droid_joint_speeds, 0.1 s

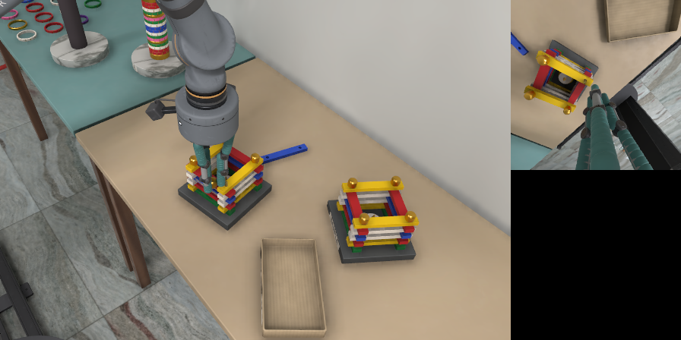R joints 34 -28 51 106 -6 26 -8, 560 -124 137, 1 0 -100, -7 -100 0, 17. Torso joints 864. Camera 256 -592 760, 45 51 -73, 78 -63 4

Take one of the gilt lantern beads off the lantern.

[0.11, -0.10, 0.48, 0.28, 0.24, -0.87, 0.20, 0.93, 0.001]
